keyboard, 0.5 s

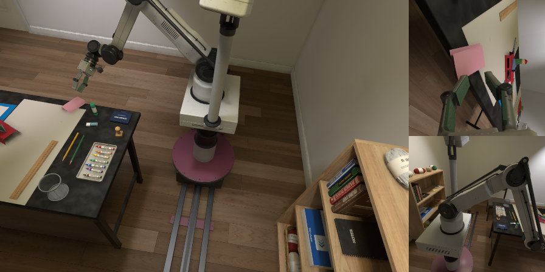R -624 954 1032, -36 56 -75, -24 -83 -51, 31. Base. Camera 1020, 7 79 62, 100 -9 0

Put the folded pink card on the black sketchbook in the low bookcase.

> d16 f23 w21 k19 j9 z11
